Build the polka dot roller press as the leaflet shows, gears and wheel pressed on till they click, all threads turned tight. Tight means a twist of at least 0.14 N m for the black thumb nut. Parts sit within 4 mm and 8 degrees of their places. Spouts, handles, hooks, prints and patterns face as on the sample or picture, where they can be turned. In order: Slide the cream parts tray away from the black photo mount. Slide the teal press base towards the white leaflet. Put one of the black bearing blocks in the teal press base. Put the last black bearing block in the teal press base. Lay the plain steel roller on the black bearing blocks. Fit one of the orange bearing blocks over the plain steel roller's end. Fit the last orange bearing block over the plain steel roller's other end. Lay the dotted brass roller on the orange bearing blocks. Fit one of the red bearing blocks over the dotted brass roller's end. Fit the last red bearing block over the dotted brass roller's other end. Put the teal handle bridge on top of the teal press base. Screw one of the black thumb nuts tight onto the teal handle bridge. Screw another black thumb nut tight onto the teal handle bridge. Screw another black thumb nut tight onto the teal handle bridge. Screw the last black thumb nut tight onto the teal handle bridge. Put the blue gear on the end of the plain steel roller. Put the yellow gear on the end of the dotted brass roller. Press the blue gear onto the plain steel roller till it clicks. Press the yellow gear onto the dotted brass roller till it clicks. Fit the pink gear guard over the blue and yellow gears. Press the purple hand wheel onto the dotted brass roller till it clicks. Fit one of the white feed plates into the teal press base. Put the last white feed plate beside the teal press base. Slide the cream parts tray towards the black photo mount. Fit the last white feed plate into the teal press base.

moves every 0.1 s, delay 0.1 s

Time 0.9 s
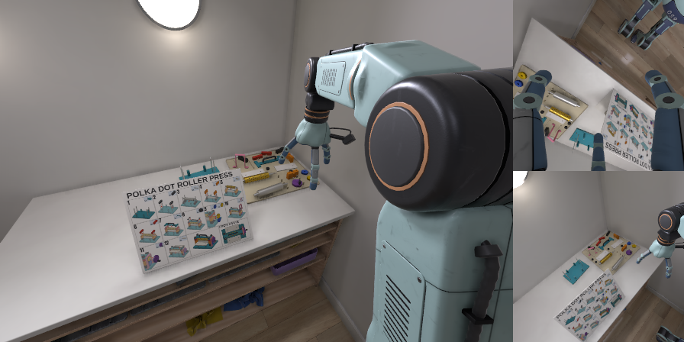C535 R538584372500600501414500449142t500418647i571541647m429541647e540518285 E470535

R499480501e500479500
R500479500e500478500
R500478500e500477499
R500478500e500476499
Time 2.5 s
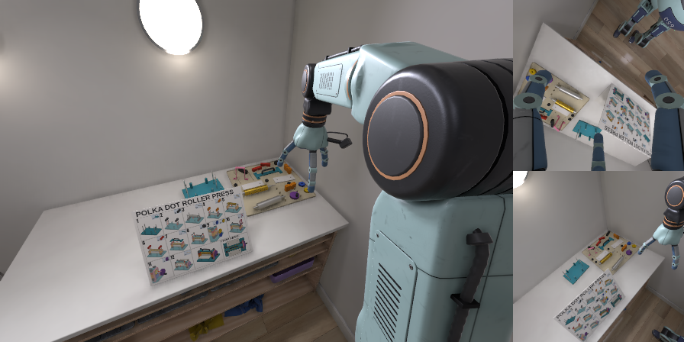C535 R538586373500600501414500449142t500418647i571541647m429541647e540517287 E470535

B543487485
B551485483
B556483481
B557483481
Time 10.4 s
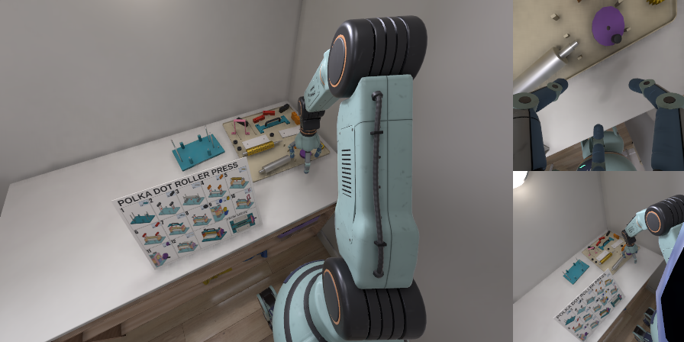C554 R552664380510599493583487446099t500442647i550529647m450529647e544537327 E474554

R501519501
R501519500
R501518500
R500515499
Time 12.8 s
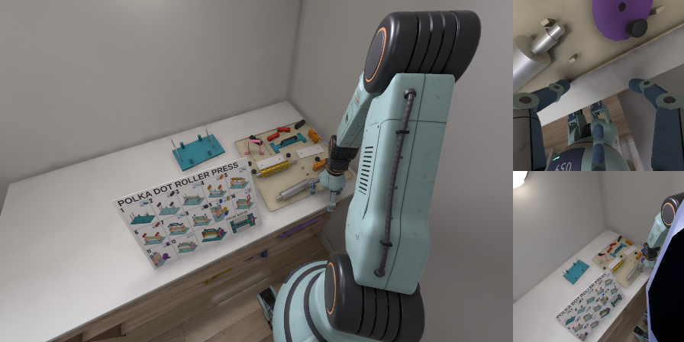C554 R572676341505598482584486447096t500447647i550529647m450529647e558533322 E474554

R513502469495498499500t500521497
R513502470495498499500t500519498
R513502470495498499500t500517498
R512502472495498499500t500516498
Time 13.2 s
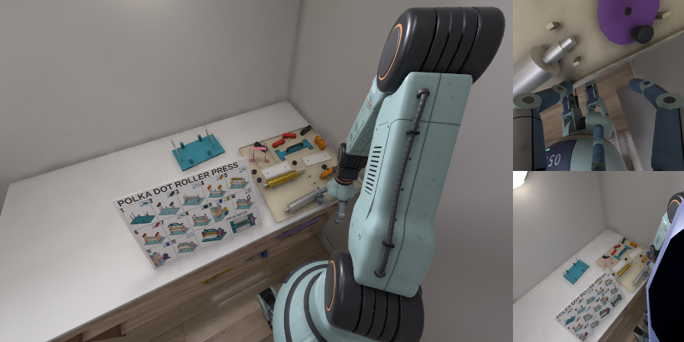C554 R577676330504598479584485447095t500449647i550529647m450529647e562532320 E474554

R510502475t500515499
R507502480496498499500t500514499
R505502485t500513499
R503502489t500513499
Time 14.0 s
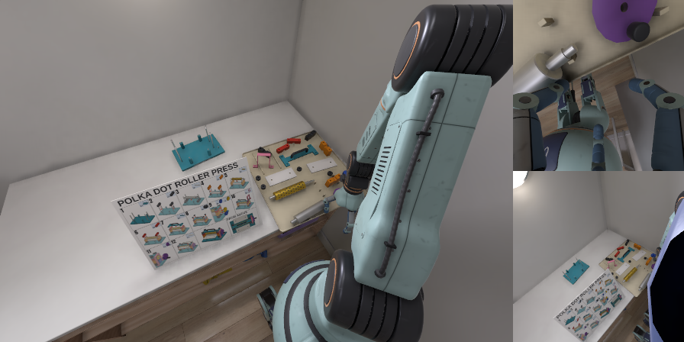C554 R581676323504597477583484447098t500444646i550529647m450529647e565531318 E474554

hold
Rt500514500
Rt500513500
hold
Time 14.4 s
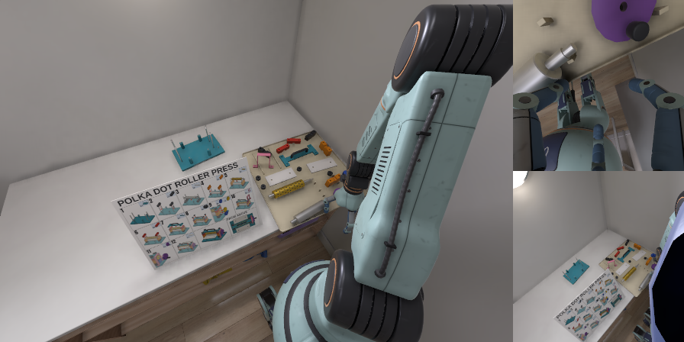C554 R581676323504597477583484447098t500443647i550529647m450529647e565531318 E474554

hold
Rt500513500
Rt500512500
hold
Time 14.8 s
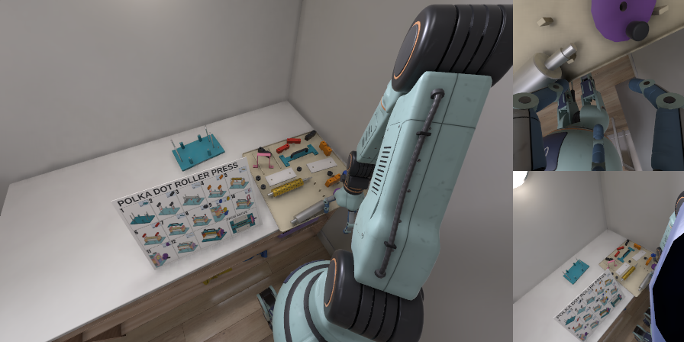C554 R581676323504597477583484447099t500443647i550529647m450529647e565531318 E474554

Rt500511500
hold
hold
Rt500510501
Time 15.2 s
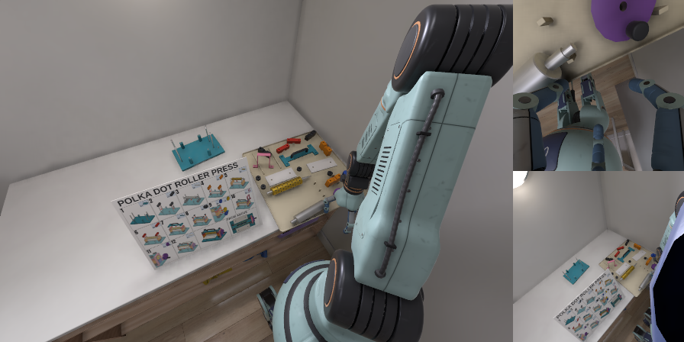C554 R581676323504597477583484447099t500443647i550529647m450529647e564531318 E474554

hold
R500503493
Rt500510500
Rt500510500
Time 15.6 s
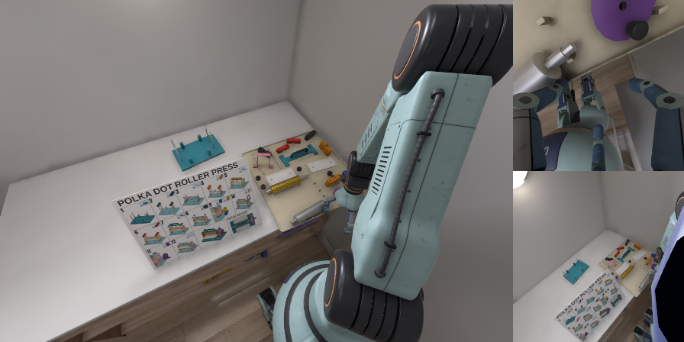C554 R581676323504597477583484447099t500442647i550529647m450529647e565531318 E474554

hold
Rt500509500
hold
hold
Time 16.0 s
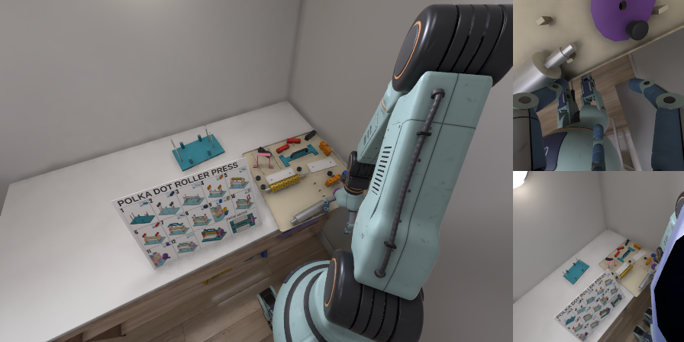C554 R581676323504597477583484447099t500442647i550529647m450529647e565531318 E474554

hold
hold
R500503492
R500503491t500509501
R501503489
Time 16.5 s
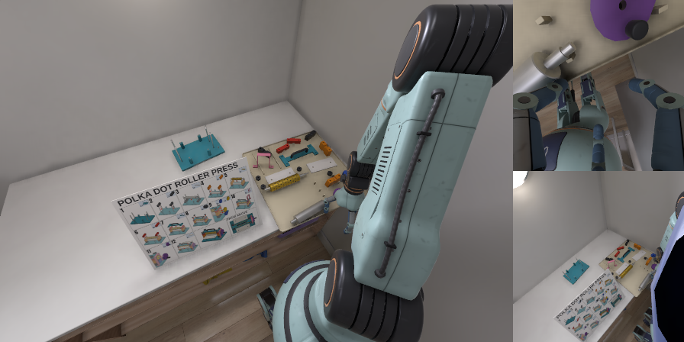C554 R581676322504597477583484447100t500441646i550529647m450529647e565531318 E474554

R502503486
R503503484
R503503482t500515501
R503503482
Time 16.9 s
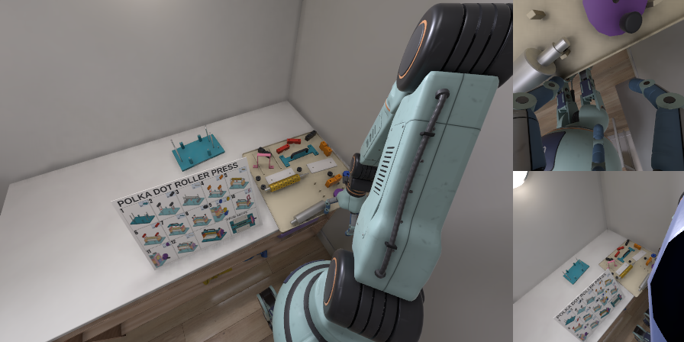C554 R583676320504597477583484446105t500434646i550529647m450529647e566530317 E474554

R503503484t500520501
R503503487t500522500
R502503489t500525500
R501503490t500528500
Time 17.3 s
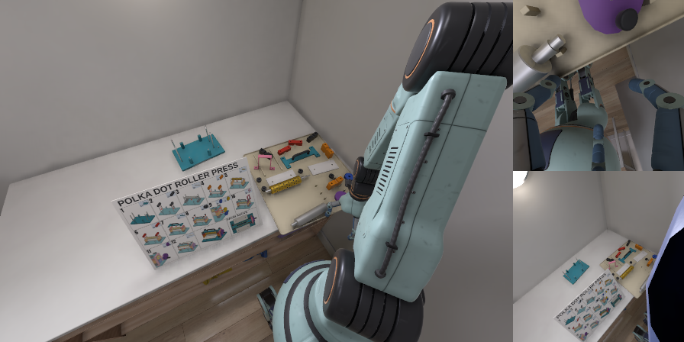C554 R584676317503597477583485446107t500431646i550529647m450529647e568530316 E474554

R501503491496497499500t500530500
Rt500531500
Rt500532499
Rt500534499
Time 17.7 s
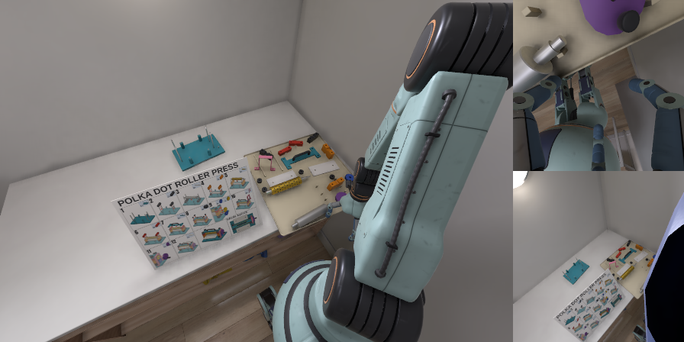C554 R584676317503597477583485446106t500432646i550529647m450529647e568530316 E474554

R501502492t500521501i495497500m505497500
R501499493t500509501i490494500m510494500
R501494494t500505501i490494500m510494500
R501486496497497499500i490494500m510494500
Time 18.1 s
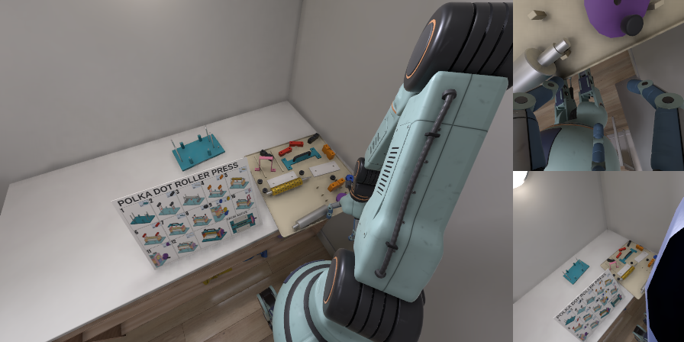C554 R584675316503597476583484447094t500435646i544525647m457525647e567529315 E474554

R500480503499496499500t500503500i490494500m510494500
R498475517500494500500i489494500m510494500
R494473529500493502500i489494500m511494500
R486475539501490503500i489494500m511494500
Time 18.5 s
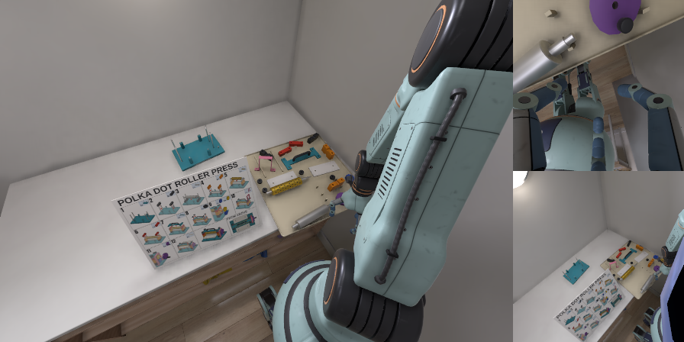C554 R583665320505597475587484453072t500441647i532518647m468518647e562523309 E474554

R477479546502487504500t500507500i496498499m503498499
R467483548502486504500t500520499i485491494m514492494
R459486546502487504500t500512500i496497500m504498500
R454488543502487504500t500512500
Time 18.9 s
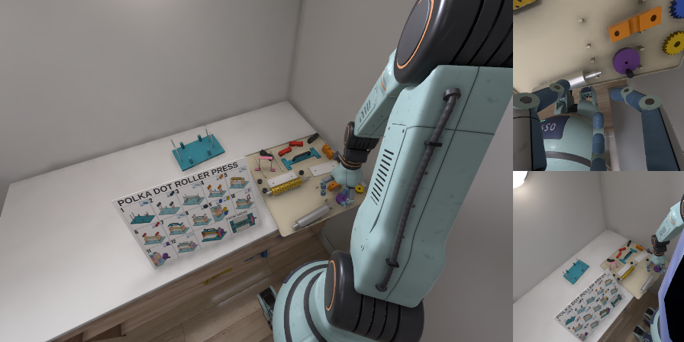C554 R571656340505598479595489470045t500454646i519511644m480511644e553522310 E474554

R450490541503487504500t500512500
R447492538503487504500t500512500i501501501
R446493536503487504500t500512500
R444494535503487504500t500506499i495498498m505497498
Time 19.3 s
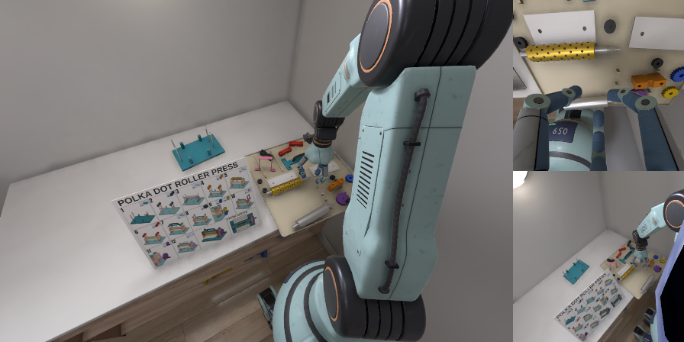C554 R546651360504599483600495492037t500469647i521512647m479512647e543524313 E474554

R444495533502488504500t500514495i481489490m519489490
R443496531502488504500t500504500i501500500m499500500
R442497531503488503500
R441497529503488503500t500498503m490506505
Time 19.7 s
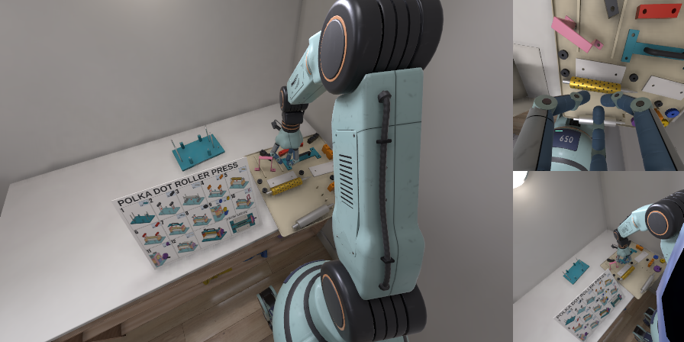C554 R524649372502599486600499509020t500477645i513508644m486508643e532530318 E474554

R440498528503487503500t500500501
R440499526503487503500
R439500525503488503500
R439501523503488503500
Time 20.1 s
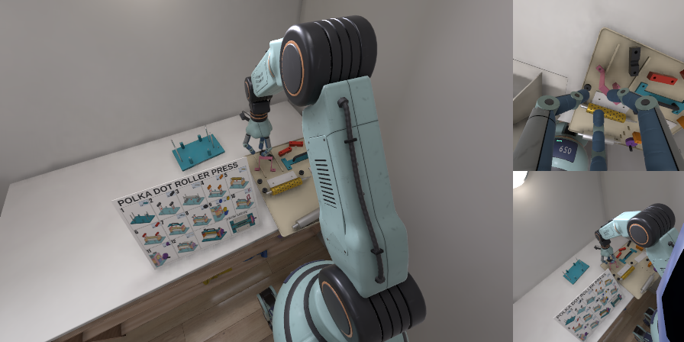C554 R497648384501600490596502528031t500476647i520511646m480512647e521539323 E474554

R439502521503487502500
R438503519504487502500
R436504517504487502500
R435506514503486502500
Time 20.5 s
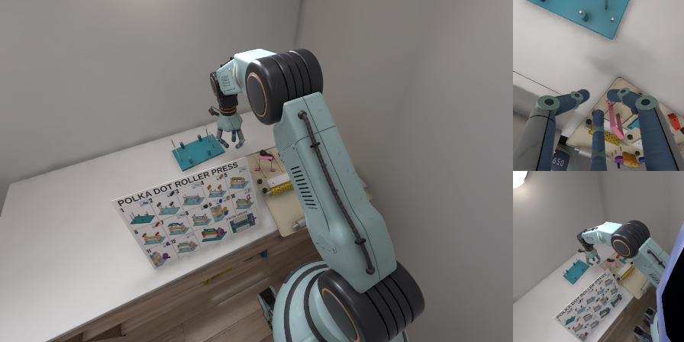C554 R469649393500600495588502547031t500476647i521511646m480512647e507554327 E474554

R436508509503486502500
R438512502504486502500
R441514495504486502500
R450516489504487502500
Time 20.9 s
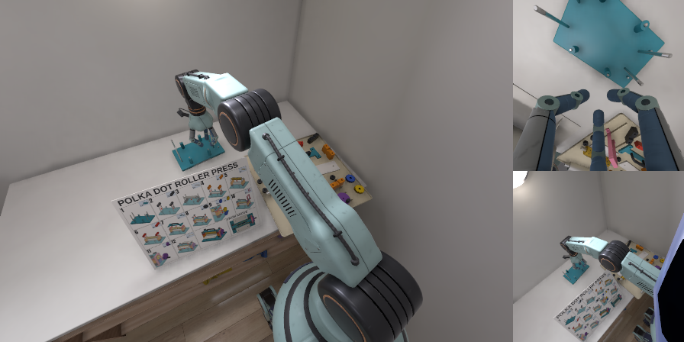C554 R441652395499600499576501565031t500476647i521511646m480512647e493575328 E474554

R463515487503490502500
R477512489502494501500
R488508493501496500500
R495503497
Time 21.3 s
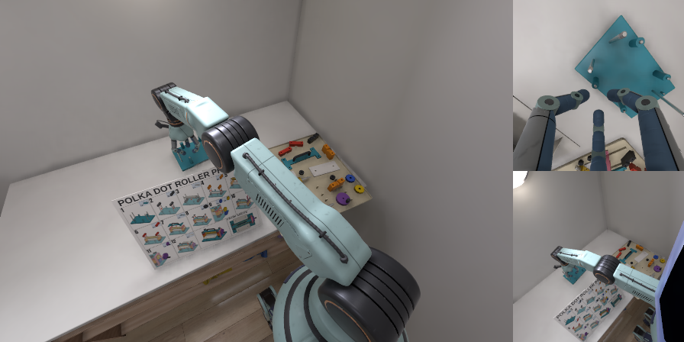C554 R427658390498600503567499575031t500476647i521511646m480512647e487582325 E474554

hold
hold
R500500500
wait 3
R500506500
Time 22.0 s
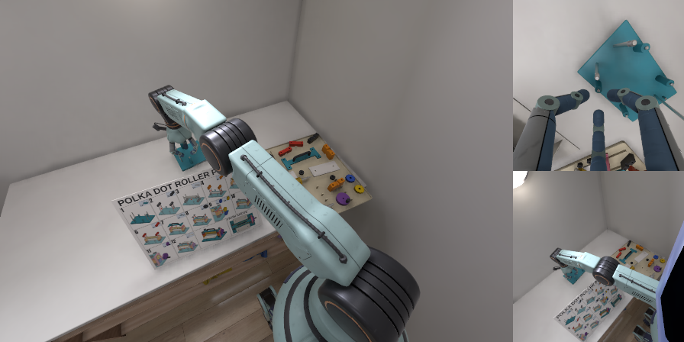C554 R426659389498600503566500575031t500476647i521511646m480512647e486582325 E474554

R501513500500501501500
R501521500
R500526500
R500525499
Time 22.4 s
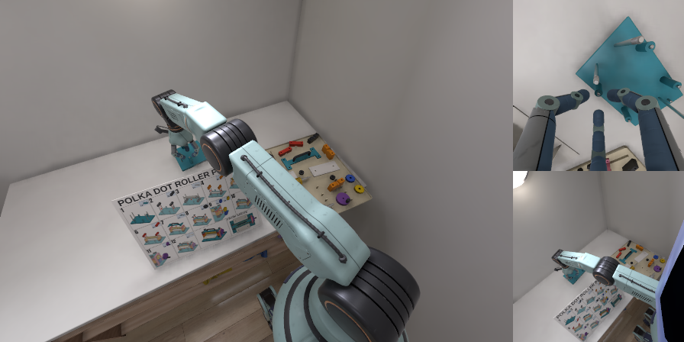C554 R426666389497600503567500574031t500476647i521511646m480512647e486586326 E474554

R500520500
R500512500
R500506500
R500502500
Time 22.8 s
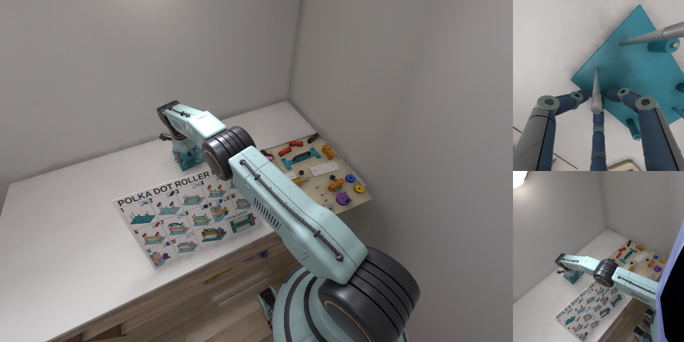C554 R426673389497600503567500574031t500476647i521511646m480512647e486589326 E474554

hold
hold
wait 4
Rt500505500i496498500m504497500
hold
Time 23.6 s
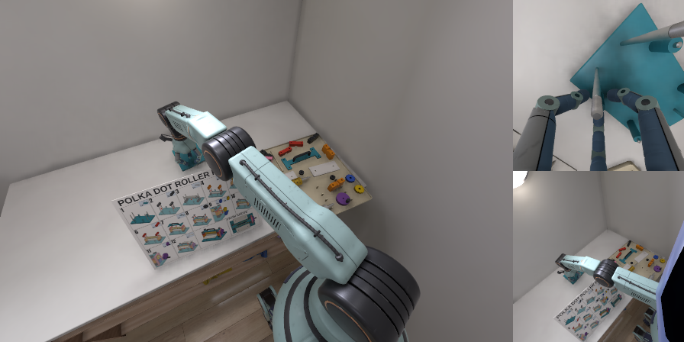C554 R426673389497600503567500574031t500476647i521511646m480512647e486589326 E474554

Rt500505500i496498500m505497500
Rt500505500i496498500m505497500
Rt500505500i496498500m505497500
Rt500505500i496498500m505497500
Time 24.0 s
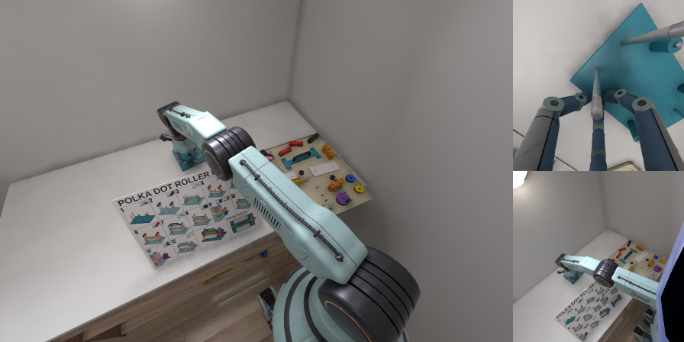C554 R426673389497600503567500574018t500483647i516509646m485508647e486589326 E474554

Rt500505500i496498500m505497500
Rt500503500i500501500m505497500
Rt500504498i494497497m506497497
Rt500513493i483490490m516491489
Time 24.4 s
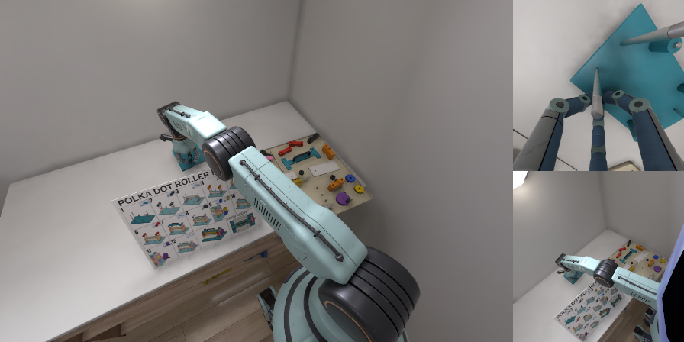C554 R426673389497600503567500574011t500487647i514508647m490506647e486589326 E474554

Rt500517490i478487486m521488484
Rm520489486
Ri480488487
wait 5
R500499499
R502499497500499500500
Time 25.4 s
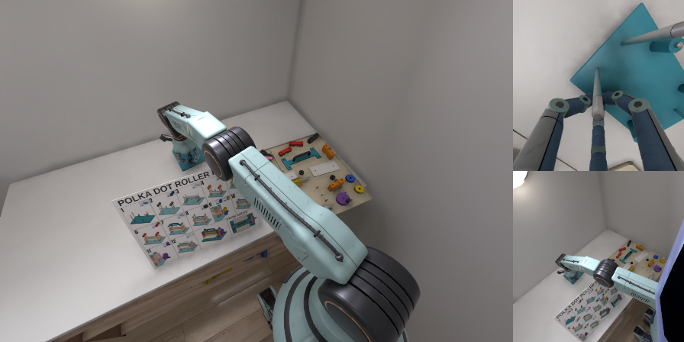C554 R426674389497600503567500574009t500488646i513508646m491505646e486589326 E474554

R504499494500498500500
R507499490500498500500t500517490i477486484m522488484
R510499485499497499500t500519489i473484481m523486482
R512499480499496499500t500519488i469482478m522486482
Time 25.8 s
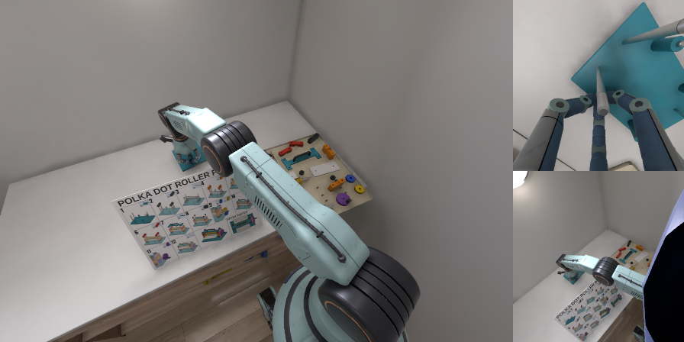C554 R428673387496600504565500576007t500492644i518509648m496504644e487580325 E474554

R513501477499496499500i464482476m518486483
R515502474498496499500i461481474m516485484
R516502472498495499500
R517503471498495498500i455478472
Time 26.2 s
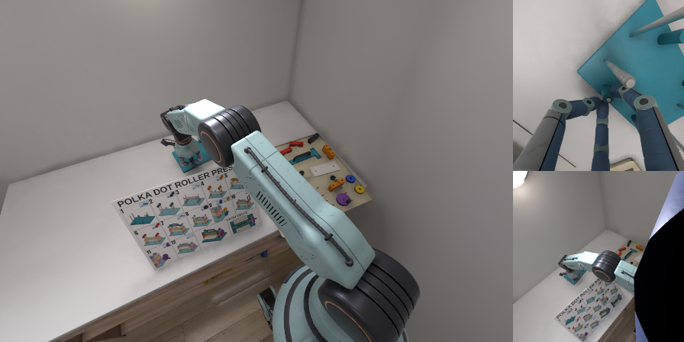C555 R433673381495600505560499580013t500497642i529514651m505506639e489569322 E474554

R516503473497496498500t500512492m510485488
R515503475497496498500m506487492
R514503477497497498500i450474471m500492498
R512503480497498498500t500506496i453475474m495495503
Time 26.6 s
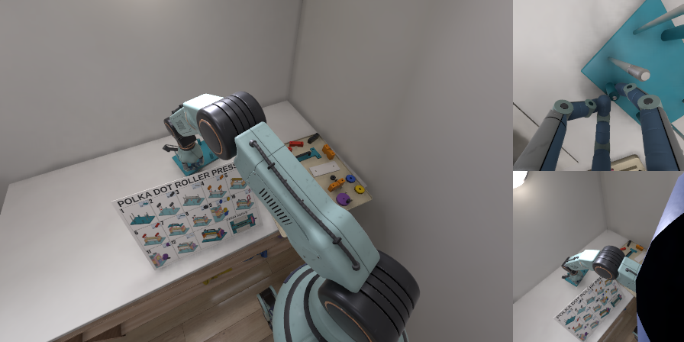C555 R436672375495600505556499583019t500500640i532517651m516499630e491562319 E474554

R509504484t500501500i461478482m488498508
Rt500495503i469483489m482502511
Rt500491504i477487493m478505513
Rt500493503
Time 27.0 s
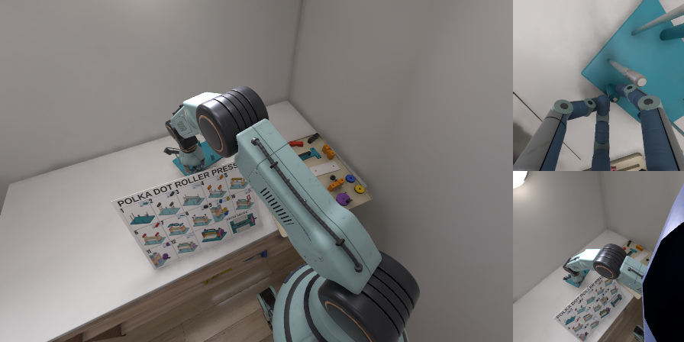C554 R437672373495600504555499584020t500493644i534520652m509500635e491560319 E474554

hold
R504504493
Rt500509496i463478486m507495496
Rt500516490i452472476m518489486
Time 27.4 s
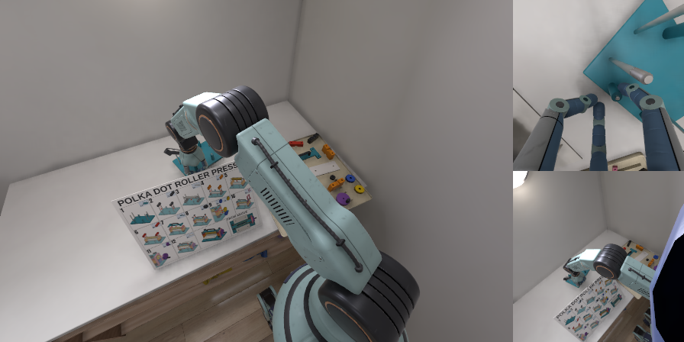C554 R437672373495600504555499584021t500491645i535520652m495504644e491560319 E474554

Rt500518488i448470470m522487481
Rt500511494i456474478m513490490
Rt500502498i466480485m502494497
Rt500495502i477486492m493498503
